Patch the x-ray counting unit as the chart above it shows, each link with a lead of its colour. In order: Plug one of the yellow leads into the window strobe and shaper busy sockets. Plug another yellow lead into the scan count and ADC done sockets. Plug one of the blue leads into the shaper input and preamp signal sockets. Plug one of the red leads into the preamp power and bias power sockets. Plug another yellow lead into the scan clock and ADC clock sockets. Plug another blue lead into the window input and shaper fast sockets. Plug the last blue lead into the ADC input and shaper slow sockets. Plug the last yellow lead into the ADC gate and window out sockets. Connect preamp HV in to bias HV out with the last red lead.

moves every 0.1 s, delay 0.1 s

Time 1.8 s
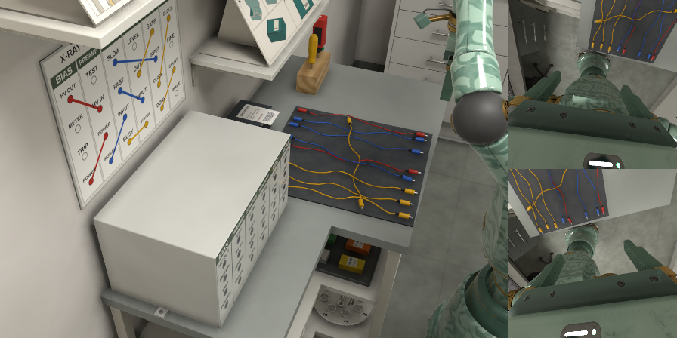C541 R632671580500600500537500593110e687643618 L606662506500600501537499593110e597638442

hold
R500503500e496506503 L500503500
R499511501e489517507 L499511501e498509500
R498520501500500499500e485528510 L497519501500500499500e495517500
R498523501e486531510 L498523501e493522501
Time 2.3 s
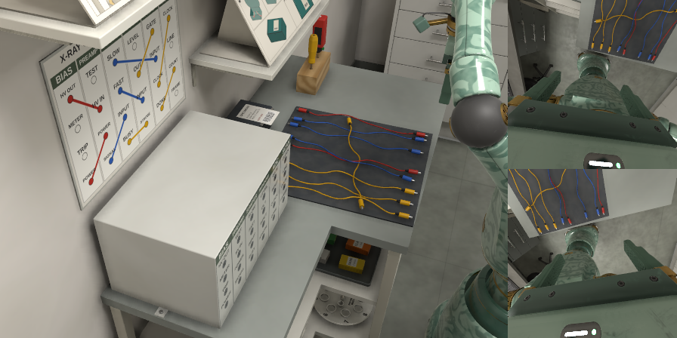C541 R631675581500600500537500593110e683650621 L605666507501600501538499593110e596641442

R500521500e489529508 L500521499e493522501
R503515498e493522506 L503514498500500501500e496517501
R504506498500500501500e497512503 L505505498
R503500499e499503501
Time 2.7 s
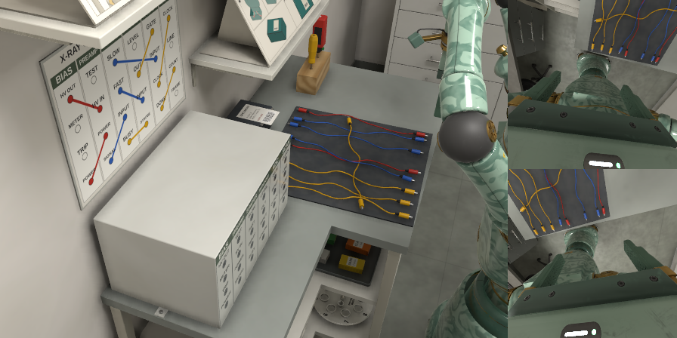C541 R631682581500600500537500593110e680658623 L605673507501600500537499593110e593648443

hold
hold
hold
R495503499500499501460 L499503500501497501460
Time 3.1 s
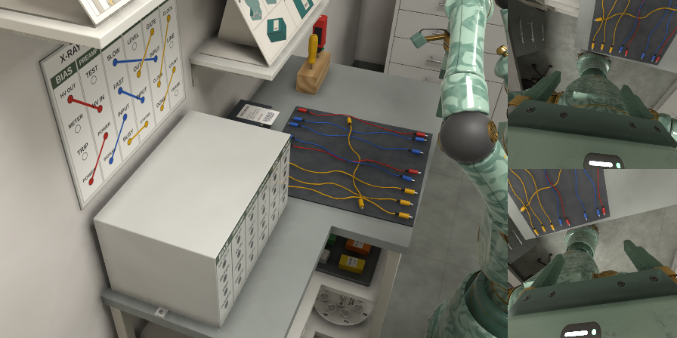C541 R632681580499600500537500593110e680659623 L606672506500600500537499593110e594648443

R490506498501498504460 L499506499501493502460
R480512496503496507460 L497512497501486504460
R471517495504494511460 L495517496501480506460
R462522494505493514460 L494521494501474508461
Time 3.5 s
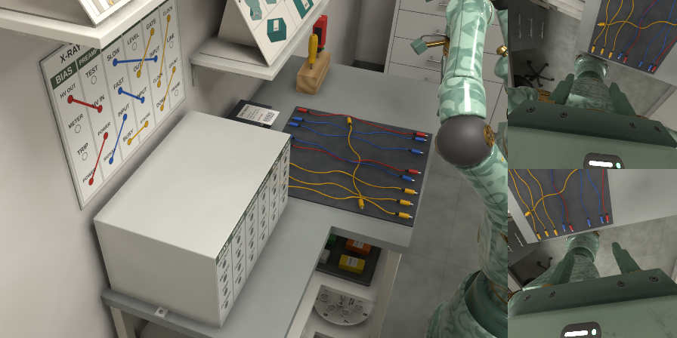C541 R626685579492600503534500594056e677660624 L605676506496600501524500597051e592649442

R457525494505492516485 L493523492501471510500
R455527493504491517500 L493525490500469510500
R454527493503491517500 L492526489499469510500
R454526493503491518500 L492526490497469510500
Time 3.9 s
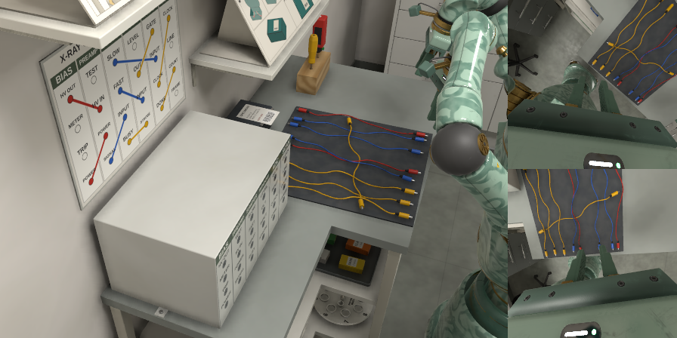C541 R606697576468594507521500598026e666667626 L601688502481598496477500597026e589652439

R454526494503491518500 L492525490496469509500
R455526494502491518500 L493525491496469509500
R454527493502491518500 L494526491495468508500
R455527493501491518500 L495526493495469507500
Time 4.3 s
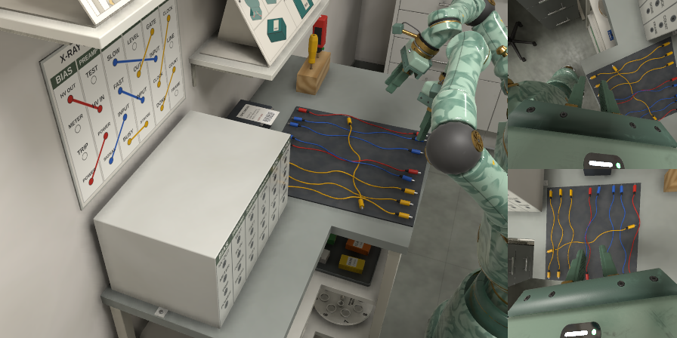C541 R587708574445584505508500600026e659676628 L598699498475595479436500577026e588653442

R455526493501491518500 L495526495495468505500
R460523494500492517500 L496526497495468503500
R466520495500493515500 L496526498496468502500
R476515496500495511500 L498527500497468502500
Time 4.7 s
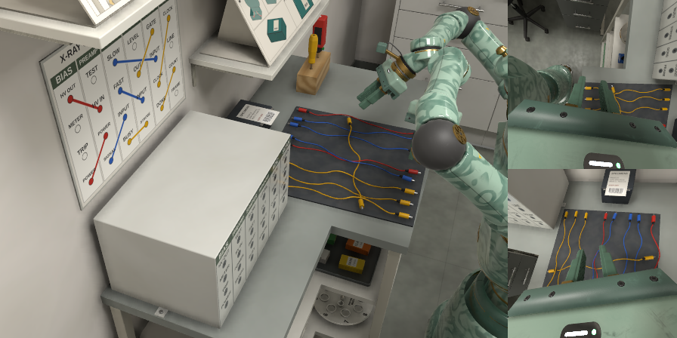C541 R570718571428569498497500600026e652686630 L596710497484591463408500540026e582658449

R485509497500497507500 L499527502497468502500
R493503499 L500527504496468501500
R498501500 L500527506495469500500
L501526508493469499500
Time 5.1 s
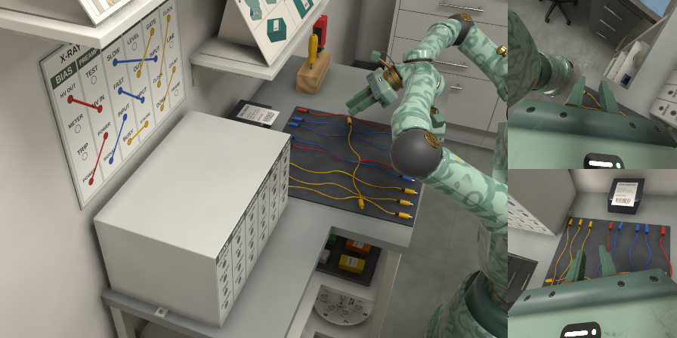C541 R566721570424565496494500600026e651689630 L595721498503588454400500495026e575669455

L501525509491470499500
L502524510489471497500
L502523511487473495500
L502523512486472493500e492528515
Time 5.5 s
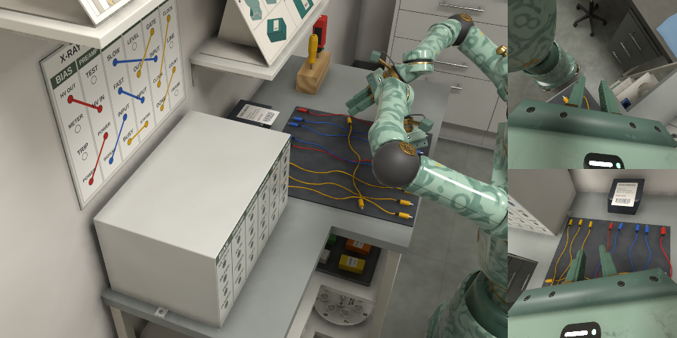C541 R566721570424565496494500600026e651689630 L596731503528579446411500454026e570681462

L502524513487472492500
L502527513491472492500
L501530512494472493500
L500530510497473495500
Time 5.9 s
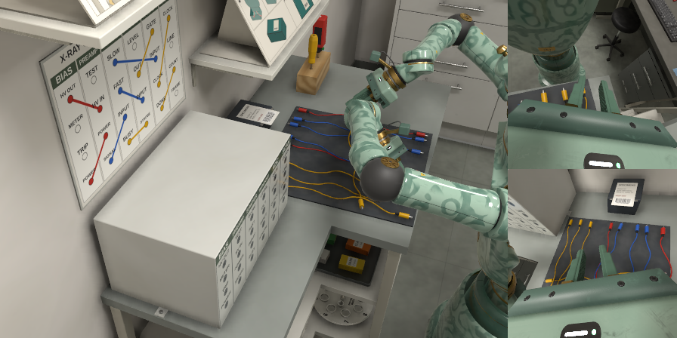C541 R566721570424565496494500600026e651689630 L596742508558566453437500422026e566697463

L499528508499476498500
L499520505500482500500
L499513503500488500500
L500506501501494500500
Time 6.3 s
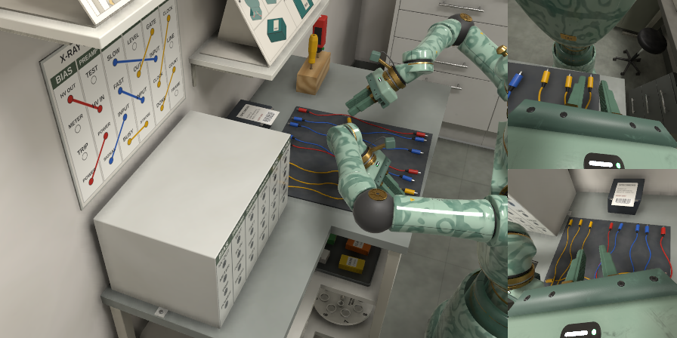C541 R566721570424565496494500600026e651689630 L595751511570564468459500409026e565708458

hold
hold
hold
hold
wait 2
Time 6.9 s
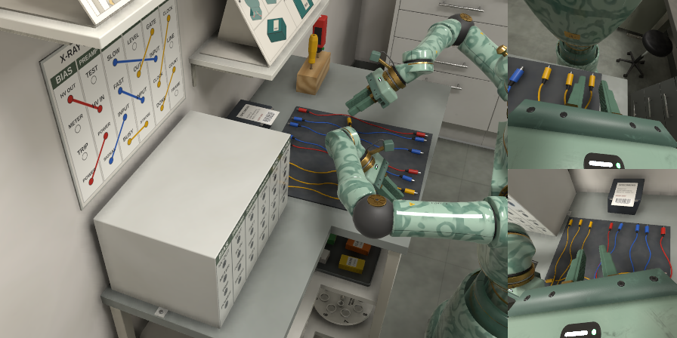C541 R566721570424565496494500600026e651689630 L595752511571564471462500408026e564711456

L501499500
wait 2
L504502498
L507506496500499500500
L510511494500497500500
L512514493500497500500
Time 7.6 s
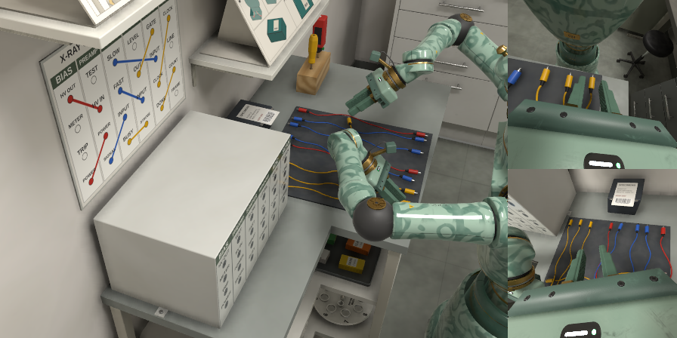C541 R566721570424565496494500600026e651689630 L598754510571564472464500407026e564713454

L511516494500498500500
L507515497
L503511498500499500500
L501507499
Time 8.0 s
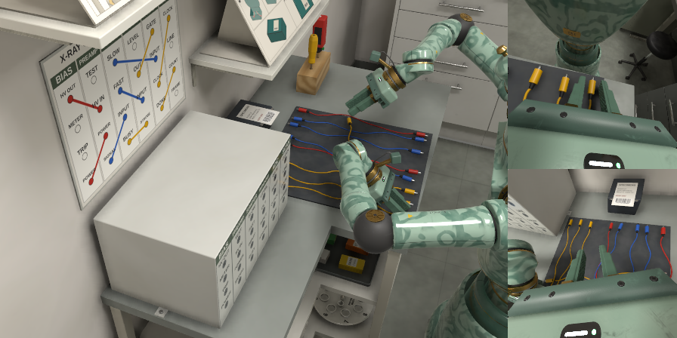C541 R566721570424565496494500600026e651689630 L601761508572564474466500406026e565718451

hold
hold
L501500500500500500474
hold
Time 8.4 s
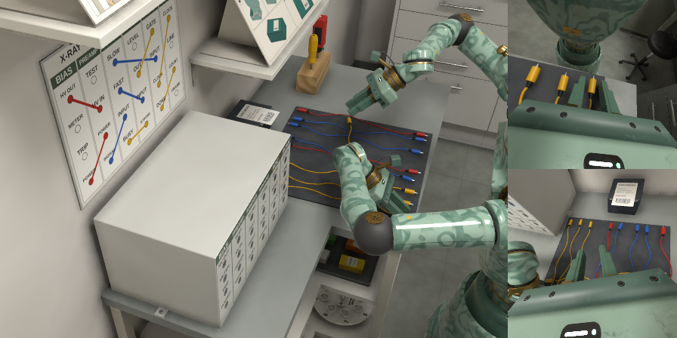C541 R566721570424565496494500600026e651689630 L601761508572564474466500406012e565719451

hold
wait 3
L500496500
R499499499 L500493500501501501500
R495501497 L500489500502503504500
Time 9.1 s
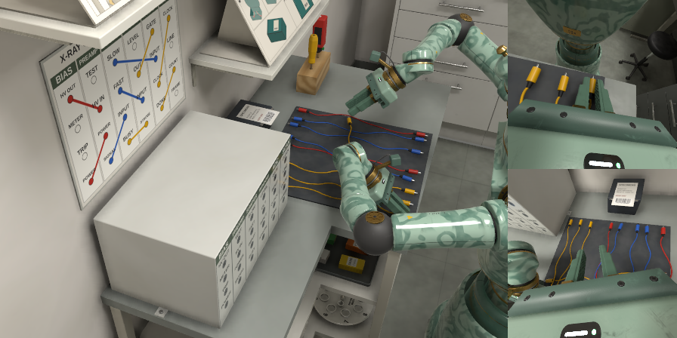C541 R565721570424565496494500600026e651689630 L601760508572565474466500406012e565718451

R489504494 L498487500503507509500
R480509488 L496488500506512514500
R471513482 L495491501509516518500
R462517477 L494494501513518521500
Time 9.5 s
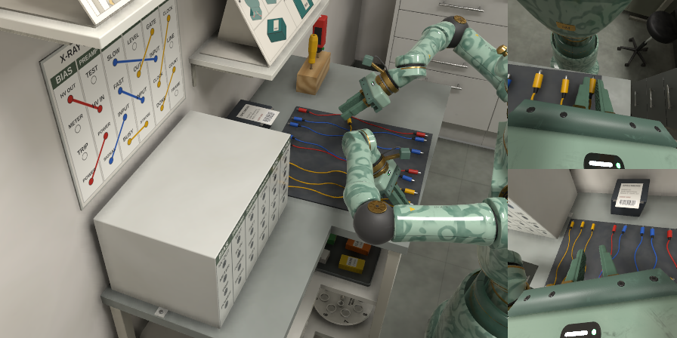C541 R557724566424565496494500600026e643691625 L599756508554579470451500413012e564709453

R456518474 L493496501515520522500
R454519472 L493497501517521521500
R455520472499500501500 L493497502519521520500
R455521473 L493497502521520518500
